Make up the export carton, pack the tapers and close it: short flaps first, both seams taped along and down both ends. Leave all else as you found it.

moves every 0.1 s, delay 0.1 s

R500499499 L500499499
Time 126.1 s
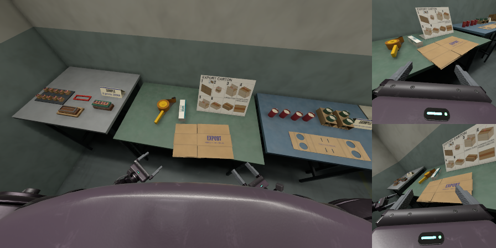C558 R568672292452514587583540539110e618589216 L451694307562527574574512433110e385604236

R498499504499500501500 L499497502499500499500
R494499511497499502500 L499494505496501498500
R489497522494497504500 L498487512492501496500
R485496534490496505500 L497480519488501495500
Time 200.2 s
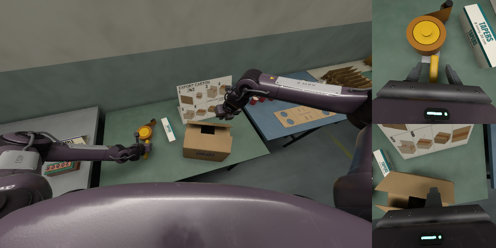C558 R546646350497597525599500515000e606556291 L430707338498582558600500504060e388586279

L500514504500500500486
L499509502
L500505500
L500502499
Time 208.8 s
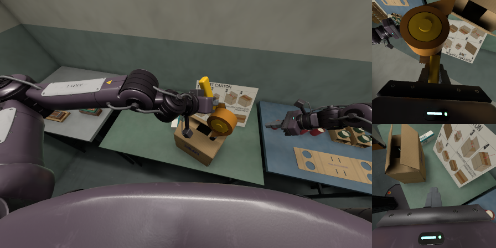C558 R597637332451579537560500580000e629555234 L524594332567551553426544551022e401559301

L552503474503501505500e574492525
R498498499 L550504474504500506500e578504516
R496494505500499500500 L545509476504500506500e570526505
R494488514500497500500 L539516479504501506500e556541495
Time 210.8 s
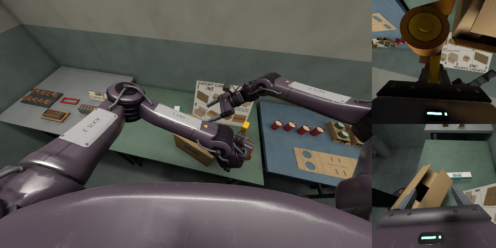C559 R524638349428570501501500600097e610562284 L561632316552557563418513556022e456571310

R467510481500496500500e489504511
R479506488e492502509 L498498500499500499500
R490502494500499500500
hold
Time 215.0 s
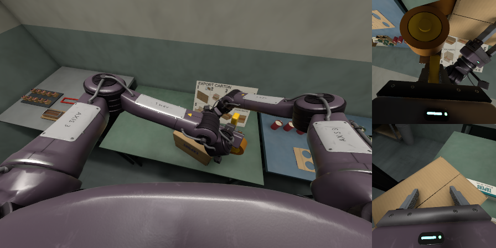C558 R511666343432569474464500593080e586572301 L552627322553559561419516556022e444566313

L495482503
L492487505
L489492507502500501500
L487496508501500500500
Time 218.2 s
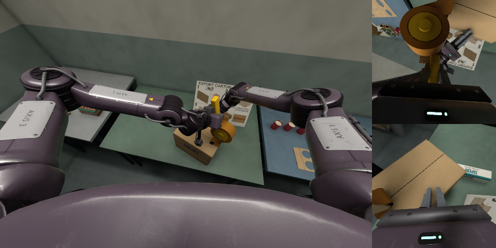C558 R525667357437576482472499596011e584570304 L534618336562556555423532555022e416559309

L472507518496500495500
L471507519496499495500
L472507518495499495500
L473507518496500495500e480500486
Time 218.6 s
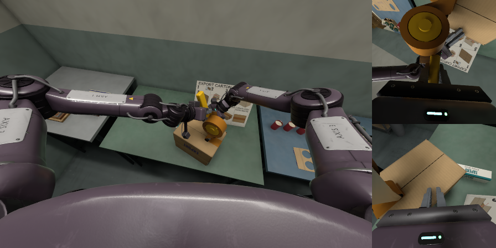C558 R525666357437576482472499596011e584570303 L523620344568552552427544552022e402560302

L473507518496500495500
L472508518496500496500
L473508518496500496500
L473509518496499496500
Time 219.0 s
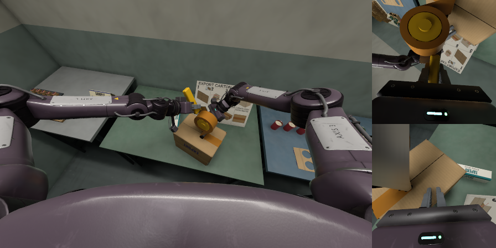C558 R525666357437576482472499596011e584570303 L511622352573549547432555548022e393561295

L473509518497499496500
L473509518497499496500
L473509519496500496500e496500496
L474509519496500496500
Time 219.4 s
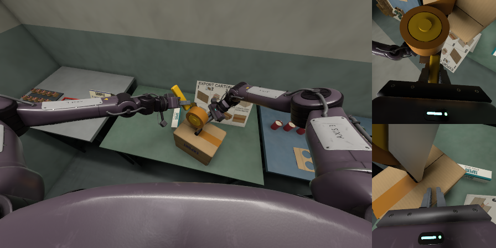C558 R525666357437576482472499596011e584570303 L501624359578545545437564544022e387563290

L474508519497499497500
L475509518497499496500
L475510517496499495500
L475510517496500495500
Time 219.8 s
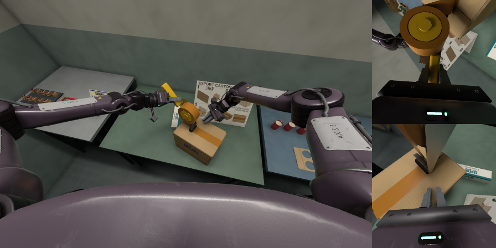C558 R525666357437576482472499596011e584569303 L488627368582539541445574539022e386564288

L475510518496500495500
L476511517496499495500
L477511517496499495500
L477511517496500495500
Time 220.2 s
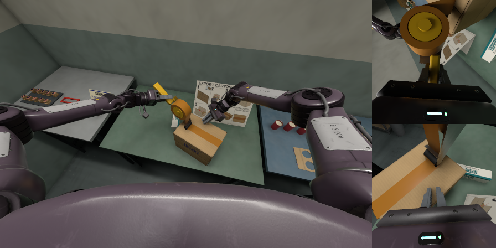C558 R525666356437576482472500596011e584569303 L477632375587533538454583532022e387569287

L477510517497499495500
L480509514497499496500
L483508512498500497500
L486508511498500498500
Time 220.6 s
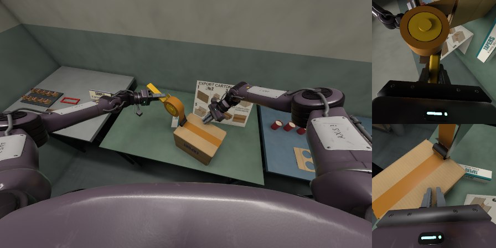C558 R525666356437576482472500596011e584569303 L467637382590526536463589526022e391576289

L488509509499499499500
L493509505500499499500
L498509502499500499500
L502511499
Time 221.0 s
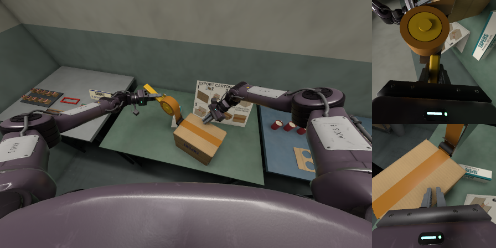C558 R525666356437576482472500596011e584569303 L461640386590525536465591524022e395580290

L504513497
L505514497499500498500
L505513497
L505510496
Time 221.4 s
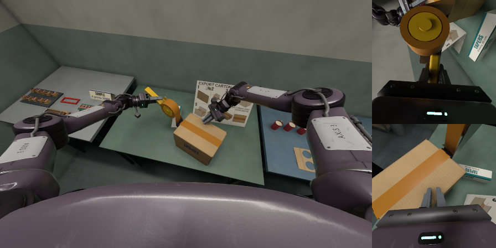C558 R525666356437576482472500596011e585569303 L461647386590525536465590525022e398584291

L505506496
L507498496500501500500
L511490494502501503500e495488502
L515483490505500507500e487476502
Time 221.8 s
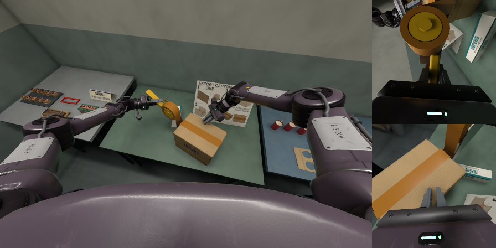C558 R525666356437576482472500596011e585569303 L462651386589527536463589526022e399585291

L519478487507501511500e482469498
L523475484509501513500e484468498
L524474483510501514500
L522478484508501512500
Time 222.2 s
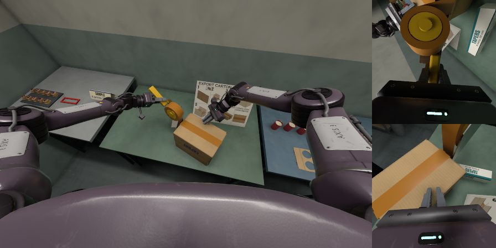C558 R525667356437576482472500596011e584570303 L469643381582539541446575537022e391571290

L519482487507501510500
L514488489505501507500
L510492493502501503500
L505495496
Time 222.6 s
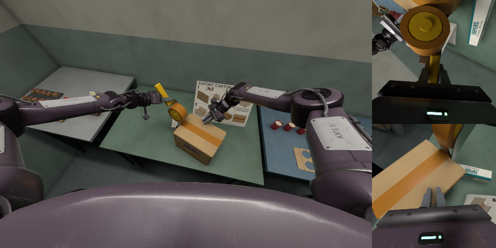C558 R525667356437576482472500596011e584570303 L476636376573549548432557546022e387562289

L503497497
hold
hold
L498494501
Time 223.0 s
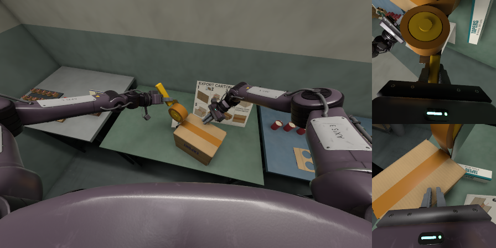C558 R525667356437576482472500596011e584570303 L477636375572550548431555547022e387562289

L493490505498501498500
R501503497 L486482510500500499500
R502497496 L480474512501500501500
R504484496 L480462507501500502500e492480493
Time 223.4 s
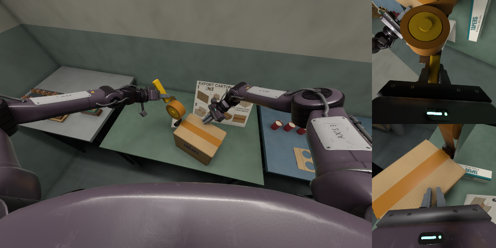C558 R525667356437576482472500596011e584569303 L473632378573549547432556548022e386560288

R506468495500501499500 L485452501502499502500
R513457491501504500500 L488451496501499499500
R520454487500507500500 L488455494498500496500
R528456484500511500500 L485464496495500493500
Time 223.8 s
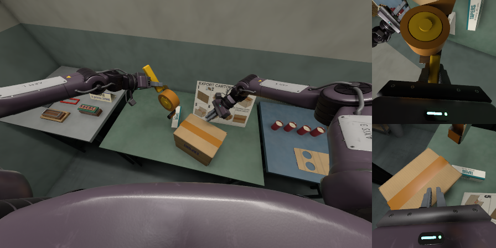C559 R530652353438577485476500597011e594562298 L465611379572550548431554548022e381552280

R532461483500515500500 L482473500494501490500
R530469486499518500500 L481483499498504493500
R525477491499519501500 L483491496505507500500
R519488495500520500500 L484499492513512508500e499493498
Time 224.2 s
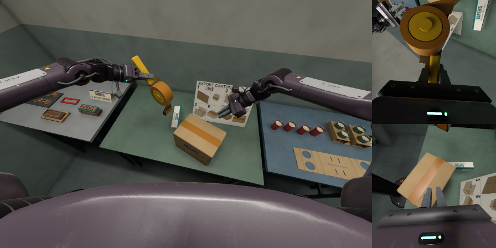C559 R542637348436577500501500600011e613555282 L457601378579545542438562549022e377550276

R513496499500522500500 L487505488520516515500e499490498
R510500502499522500500 L488508486524518519500e499490497
R510502503499522500500 L488510486525519520500e500492498
R510502503500522499500 L488510487525520520500e499497497
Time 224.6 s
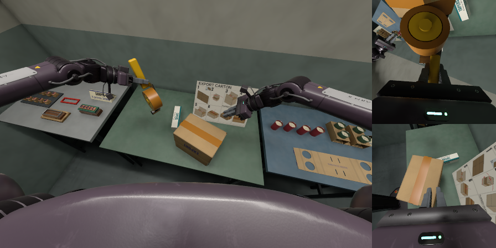C559 R548635348440577521533501594011e621556269 L451604374576552538443525578022e376547274

R510503503500522499500 L488510486525520520500e498499495
R510502503500523500500 L487511486526519520500e496503492
R510502502500523500500 L488509487526519521500e496503492
R511502502500522499500 L488510486525520521500e495505491
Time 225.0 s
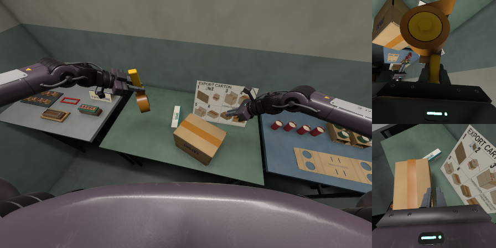C559 R553636350451578540564501577011e625557262 L445610369569561540469475592022e374546269

R511502502500522499500 L488509487526520521500
R512503502500522499500 L487510488526520521500
R512502502500522500500 L488508488526520521500
R511502502500521500500 L489509488525520521500
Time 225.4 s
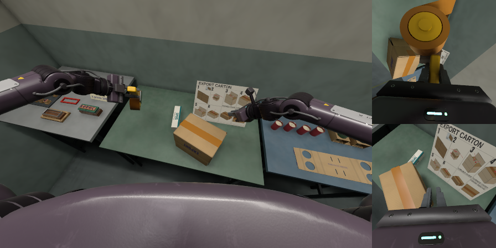C558 R558637352468578553586500551011e626558259 L439614364561565545511437577022e371548263

R510502501500520499500 L490509489524520522500
R507501500500515499500 L493512490521520523500
R506500500500510500500 L497514491518519524500e498506499
R504501499500505500500 L502515492515518524500
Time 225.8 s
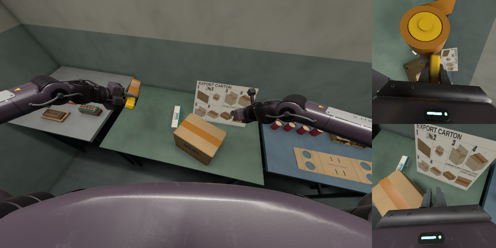C558 R561638353484579560596500526011e625559261 L436620360553568551553427543022e370550258

L504516493512518525500
L506516494512518526500
L505516494512518526500
L504516494511518526500
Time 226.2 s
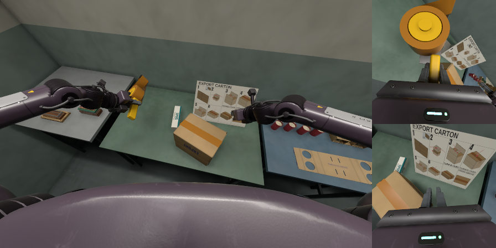C558 R562638353486579560597500524011e625559261 L437628358539576551585449511022e370551261

L503515495511517525500
L504514495511516524500
L504512495510515522500
L503509496508512516500e503506509
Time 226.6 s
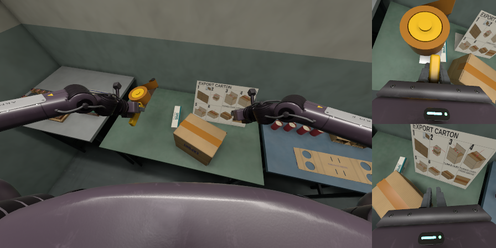C558 R562638353485579560597500524011e625559261 L439636356523580555597485482022e373550267

L501504498506507510500e501509503
L500501497503503505500
L501499498502501502500
hold
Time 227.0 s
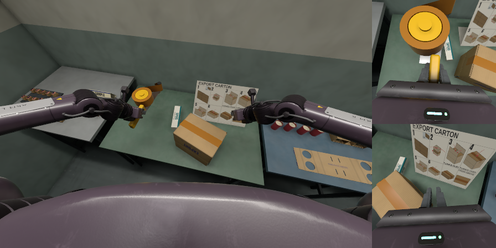C558 R562638353485579560597500524011e625559261 L439638355517580558596499472022e373552269

L500498499502500500500
hold
R500499499
hold
L500497499502500500500
R501499498
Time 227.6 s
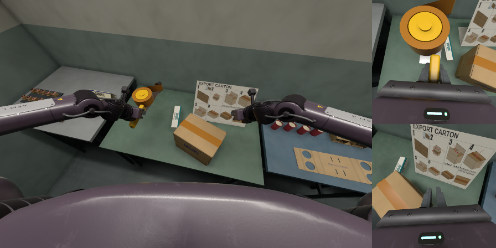C558 R562638353485579560597500524011e625559261 L439638355517579558596500472022e374552269

R502499498
hold
hold
hold
B501502497
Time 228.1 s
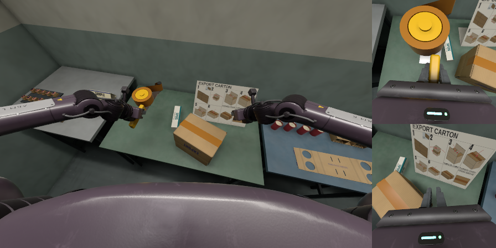C558 R562638353485579560597500524011e625559260 L439638355517579559596500472022e373552269

B504508487
L500498499 B509515472
B514521458
B518527447
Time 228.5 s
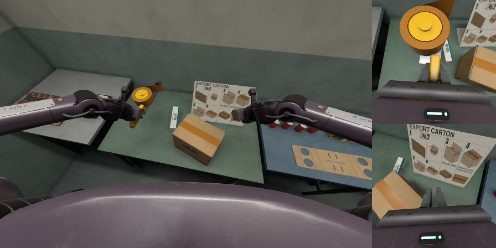C558 R562638353485579560597500524011e624559262 L439638356517579559596501472022e372552270

B521532439
B523535433
B524536430
B524535429
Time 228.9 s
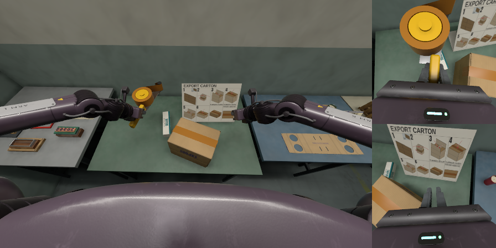C558 R562638353485579560597500524011e625559261 L439638356517579559596500472022e374552270

L501497498502500500500 B523534432
L502497498 B521531439
B518527448
B514521459
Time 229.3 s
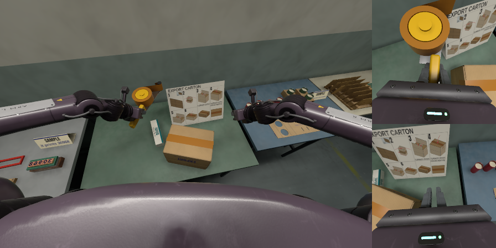C559 R562638353486579560597500524011e626559260 L440638355517579559596500472022e374552269

B509514471
B504507486
hold
hold
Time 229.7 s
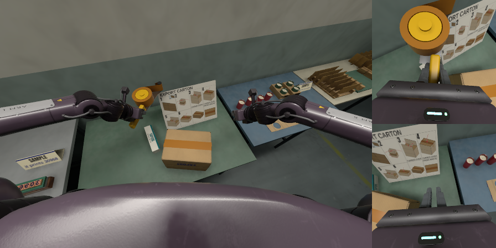C559 R563638352486579560597500524011e626559259 L440638355517579559596500472022e374552268

hold
hold
R499500501
hold
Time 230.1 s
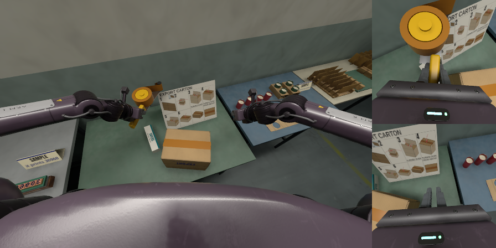C558 R562638353485579560597500524011e625559261 L439638355517579559596500472022e373552269

hold
hold
L500498497
L495503495
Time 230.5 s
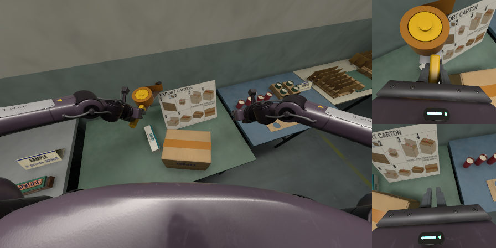C559 R562638353485579560597500524011e625559260 L439638355517579559596500472022e373552269

L488510492
L479519487501499500500
L471527483501498500500
L465532479501498500500
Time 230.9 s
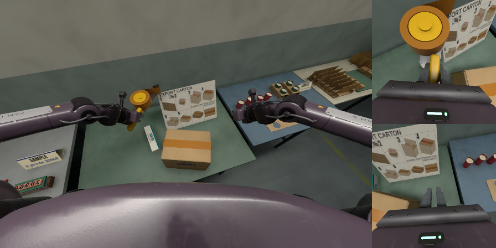C559 R562638353485579560597500524011e625559260 L434643352517579559596500472022e371554264

Re499500502 L463534477500498500500e494511478
L463534478500498500500e497510481
L464534478501498500500e498507487
L464535478501498500500e499505491
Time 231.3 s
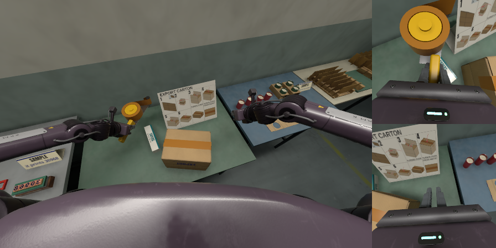C558 R562638353485579560597500524011e625559261 L418659344515580559597500475022e369558254

L463535478501498500500e500507495
L463535478501498501500e501508499
L464535479500497501500e502511503
L467536480500496500500
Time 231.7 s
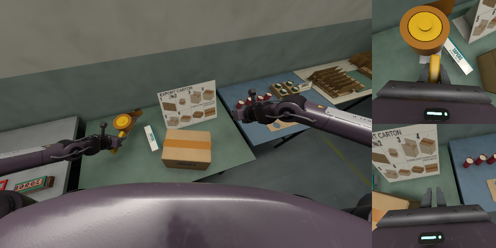C558 R562638353485579560597500524011e625559261 L402676334513580559597500477022e368561251

L470538481500496500500
L475539485500496501500
L480539489500496501500e510527516
L487538491500497501500
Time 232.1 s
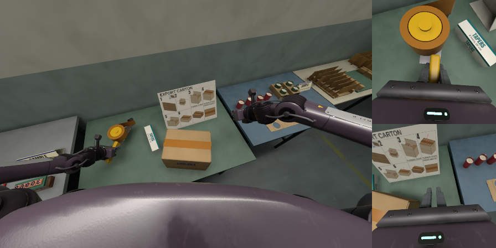C558 R562638353486579560597500524011e625559261 L389692327510581558598500483022e371568257

L491535493500497500500
L495526496
L497518497
L499510498
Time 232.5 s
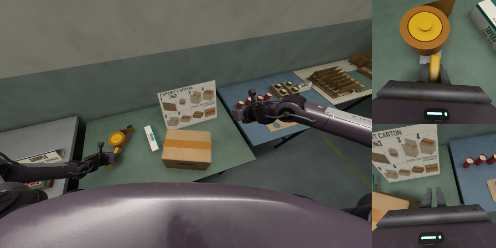C558 R562638353486579560597500524011e625559261 L383710324508582557599499487022e376581262

L500505499500500501524
L500501499
hold
L501499498
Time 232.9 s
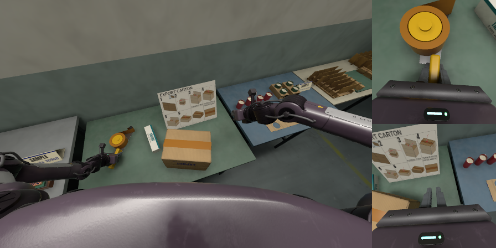C558 R562638353485579560597500524011e625559261 L383714324507582557599500487023e378584264

hold
hold
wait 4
L502499499
hold
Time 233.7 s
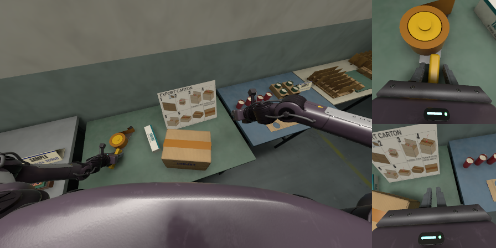C558 R562638353485579560597500524011e625559261 L383714324507582557599500487046e378584263

L501499500
hold
hold
L501491497500500500509
L501481494500500500515
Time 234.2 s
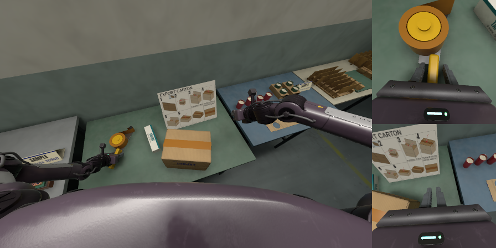C558 R562638353485579560597500524011e625559261 L383714324507582557599500487046e378584264

L500469492
L502460493
L509458501501502500500
R500500498500500501505 L517461511502504499500
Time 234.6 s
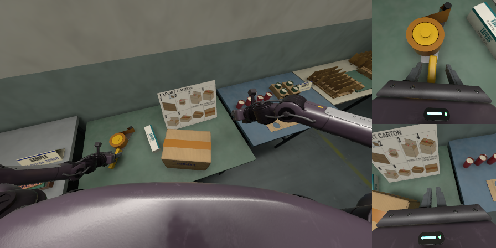C558 R562638353485579560597500524011e625559261 L384702321507582557599500487061e372573257

R500501497500498503500 L526464518501507496500
R499502493499495506520 L535464519501511493505
R497503483498489514500 L543461513500517486500
R494503474498483522520 L549459504498522478504
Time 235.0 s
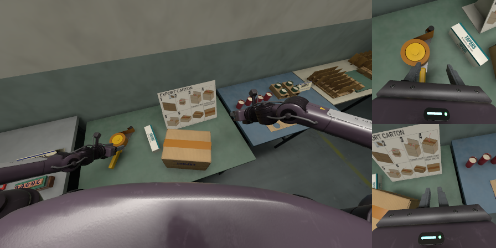C558 R562639352480578559596505527025e626559259 L395685328518580557597495477066e369564251

R493503467498479527500 L553458498497525472500
R493503463498476531515 L554457494496528468504
R493502462498475533500 L553456494495530467500
R494502462497475532515 L552456495495530466504
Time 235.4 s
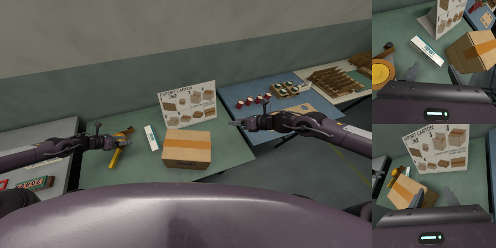C558 R558641339436563543575540553059e629559247 L417667329565565538573459445074e368562251

R495502463496476531500 L549457494494528467500
R496502464493478531507 L545460492491525469500
R495505469486485526500 L537472492484517475500
R493508477477493520500 L528487493476509483500
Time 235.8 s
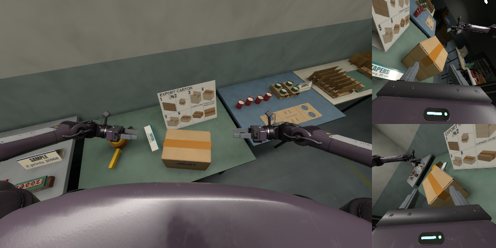C558 R556642323404525511526570567080e627565253 L438648326597526498517430431078e373568265

R491512486468501514500 L519502494467500491500
R490517494461506508500 L513513496460494497503
R489519498457508505500 L510518497457492501500
R489520500456509504500 L510520498457492502500
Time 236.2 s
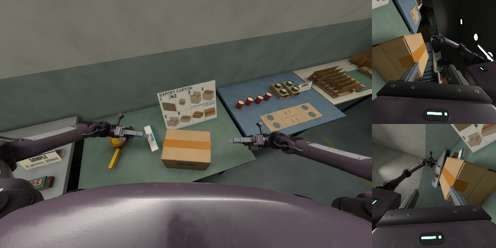C558 R553648316400505503505596528080e623577256 L448648324599505489502404472078e378579269

R489521500456509503500 L510522499457492503500
R490522500456508503500 L511523499456492504500
R491524501456506502500 L510524499456493505500
R491526500456505501500 L509526499456495506500
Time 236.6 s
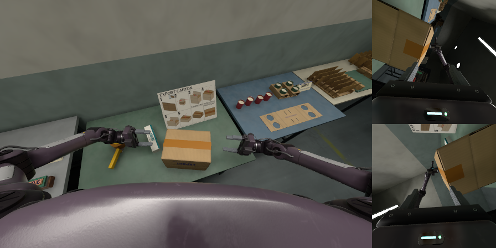C558 R548657317401505513499592461080e620586253 L453657324600505498505408539081e382589267

R491528500455504500500 L508527499456496506500
R492528500455503499500 L508528499456497507500
R492527500458502499500 L508527498459498507500e518511520
R493524500462502499500 L507524499463499506500e522508521
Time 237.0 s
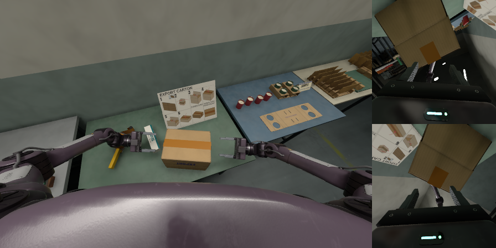C558 R545668317402512514495553415080e615593255 L456668324599512499507447585081e388596271

R495518499472501499500 L505518499472499505500
R496511498482500500500 L503510498482499503500
R498505498491500500500 L501505497491499502500
hold
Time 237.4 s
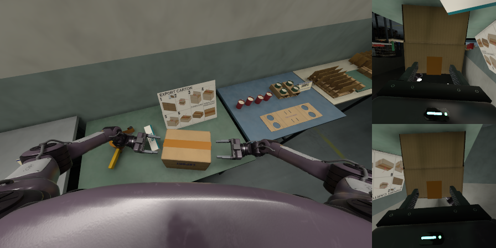C559 R542678317402519507493502400080e610598261 L459678323598519493508498600081e395599277

hold
hold
R496505499 L503505499
R493511499 L507512499500501500500
